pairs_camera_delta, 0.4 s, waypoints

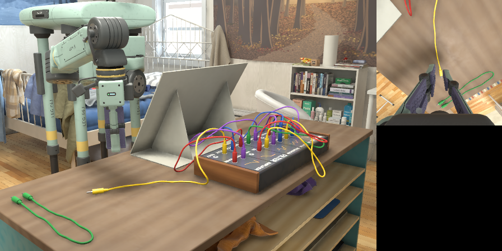R -168 40 859, 2 97 25, 16 24 -96, 17. Base. Camera 368, 0 -97 -24

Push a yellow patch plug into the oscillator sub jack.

position x=-32 y=+98 z=+16 rotation rx=-0.5 ry=-8.6 rz=-1.1 | base forward=+0 left=+0 turn_left=+0.0
